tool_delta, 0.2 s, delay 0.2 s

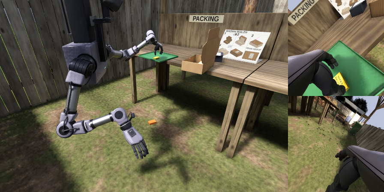R -50 684 641, 7 100 0, 70 -5 -72, 96, tips 15 -12 123, 26 105 124, 5 106 125, -16 106 122, -40 102 103. L 141 418 1706, -5 100 3, -81 -3 -59, 60, tips 16 -9 124, 24 -84 125, 5 -85 125, -11 -40 66, -27 -38 60. Base. Camera 1332, -1 48 88, 100 3 0

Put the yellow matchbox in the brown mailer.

R500501500500500500500t500500500 L475501499498503486499t500501501i500500500m500500500r500500500l500500500 B500500500
